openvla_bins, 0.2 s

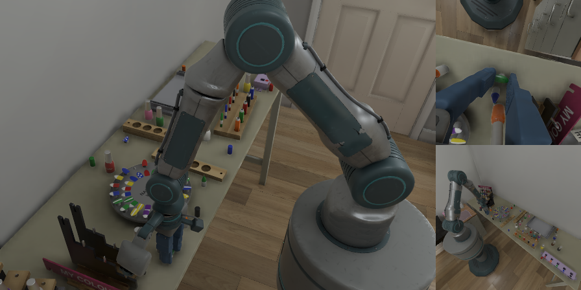R -127 278 984, -8 81 58, -43 50 -75, 25. Base. Camera 1672, 5 -76 -64

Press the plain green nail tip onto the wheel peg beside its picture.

128 121 124 128 130 129 1 128 128 128
